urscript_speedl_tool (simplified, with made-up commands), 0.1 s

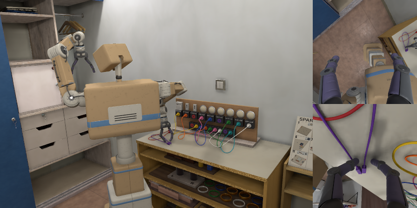R 54 724 1800, 13 94 -31, 93 -1 37, 28, tips 0 -22 146, 0 22 147. L -518 153 1709, -4 99 15, 95 -1 30, 126, tips 0 75 146, 0 -74 147. Base. Camera 741, -1 23 97, 100 5 0

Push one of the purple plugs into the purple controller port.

right: speedl(in_tool([-0.034, -0.010, 0.011, 0.00, 0.00, 0.00]), a=5)
right: rq_move(199)
right: set_thumb([0.000, 0.000, 0.000])
right: set_index([0.000, 0.000, 0.000])
left: speedl(in_tool([0.003, -0.003, 0.002, 0.00, 0.00, 0.00]), a=5)
left: rq_move(0)
left: set_thumb([0.000, 0.000, 0.000])
left: set_index([0.000, 0.000, 0.000])
set_base([0.000, 0.000, 0.00])
